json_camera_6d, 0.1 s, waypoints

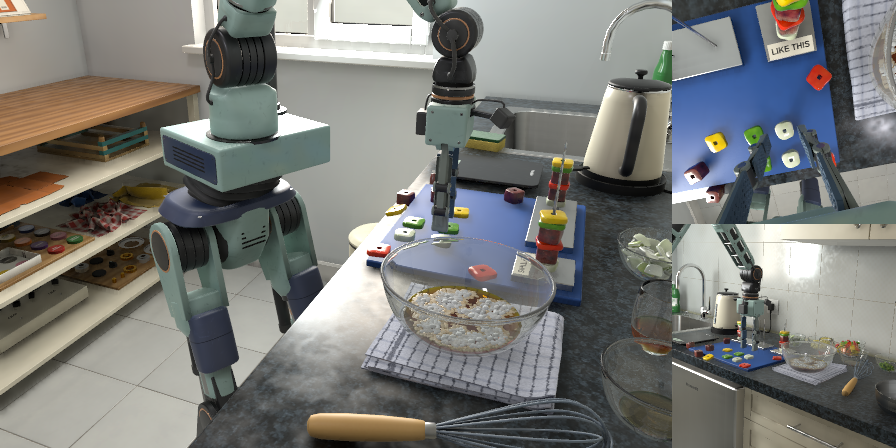R 176 -20 951, 0 91 41, -33 39 -86, 49. Base. Camera 442, 0 -91 -41
{"arm": {"position": [0.176, -0.020, 0.951], "rotation": [0.943, 0.132, -0.304, -0.331, 0.387, -0.861], "gripper": 0.049}, "base": [0.000, 0.000, 0.000]}

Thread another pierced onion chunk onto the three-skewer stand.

{"arm": {"position": [0.175, -0.003, 0.959], "rotation": [0.943, 0.138, -0.303, -0.333, 0.389, -0.859], "gripper": 0.049}, "base": [0.000, 0.000, 0.000]}
